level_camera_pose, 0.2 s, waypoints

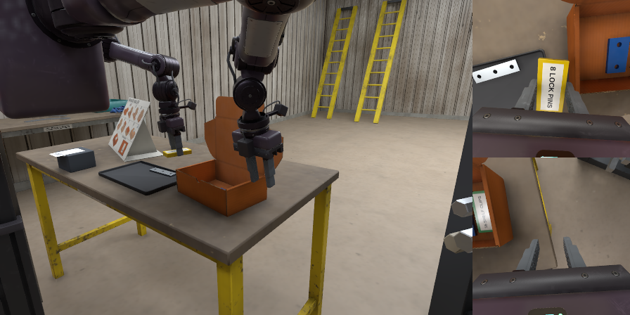R 57 239 634, 15 98 14, 68 0 -73, 40. L -213 253 967, 9 99 6, 53 0 -85, 44. Base. Camera 1181, -1 28 96, 100 2 0
R514560409515598514568500427040 L447563492509599506553500415044 B500500500

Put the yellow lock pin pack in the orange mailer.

L459563484508599506561500421034
